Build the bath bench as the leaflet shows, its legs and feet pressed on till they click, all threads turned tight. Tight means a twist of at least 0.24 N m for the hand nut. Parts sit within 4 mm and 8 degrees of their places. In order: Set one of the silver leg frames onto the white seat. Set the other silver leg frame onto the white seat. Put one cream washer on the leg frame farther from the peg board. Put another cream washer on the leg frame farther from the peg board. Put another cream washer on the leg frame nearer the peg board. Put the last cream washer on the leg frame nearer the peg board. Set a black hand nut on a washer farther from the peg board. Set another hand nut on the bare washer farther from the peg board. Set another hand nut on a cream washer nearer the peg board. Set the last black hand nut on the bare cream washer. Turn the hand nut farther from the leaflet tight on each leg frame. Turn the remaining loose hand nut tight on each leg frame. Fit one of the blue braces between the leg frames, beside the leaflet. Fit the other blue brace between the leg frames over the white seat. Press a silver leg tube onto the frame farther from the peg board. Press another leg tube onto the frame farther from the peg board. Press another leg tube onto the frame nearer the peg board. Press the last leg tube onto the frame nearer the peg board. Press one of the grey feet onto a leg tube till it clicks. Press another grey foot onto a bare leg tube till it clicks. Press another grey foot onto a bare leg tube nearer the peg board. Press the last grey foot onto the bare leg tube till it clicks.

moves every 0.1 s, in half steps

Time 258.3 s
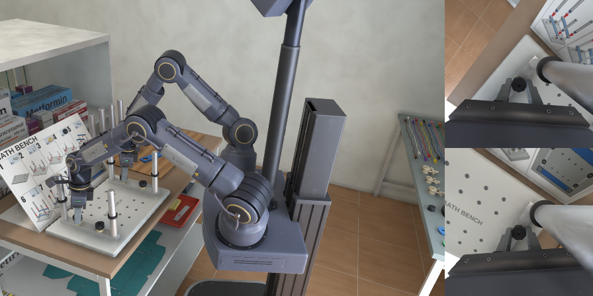C528 R413708560486599497481500598029e462584549 L389708495486599497480500598031e454602470

R501498499500624500496 L501498499500624500500
R503498500500624500500 L501498499500624500500
R503498500500622500500 L503498500500622500494
R503498500500624500500 L503498500500624500500
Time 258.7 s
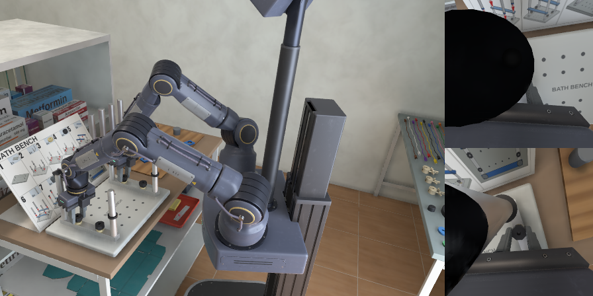C528 R413708561489599509564500577029e460589528 L389708495489599509563500577031e450604456

R501498499500614500500e492556412 L503498500500614500500
R501498499501574501500 L501498499500576500500
R499498499501530501500
hold
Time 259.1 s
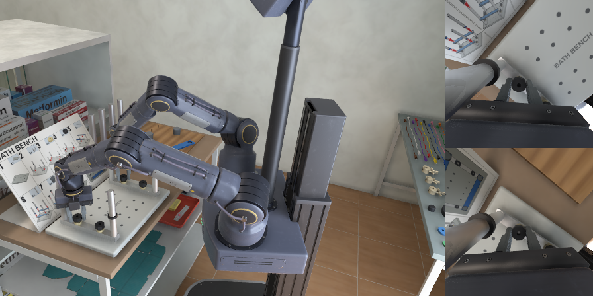C528 R413708561495599513594500533029e460596516 L389708495495599513594500533031e448609450

hold
R501498499500496500510 L503498500500496500510
R501498499500484500508 L503498500500486500506
R501498499500444500500 L503498500500448500500
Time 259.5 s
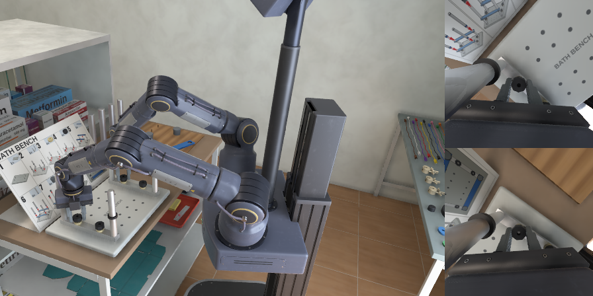C528 R413708561495599513593500536029e460595516 L389708495495599513593500537031e448608450

R501498499500404500500 L503498500500406500500
R501498499500380500500 L503498500500382500500
R500498500500374500500 L500498500500376500500
R500498500500376500500 L500498497500376500500
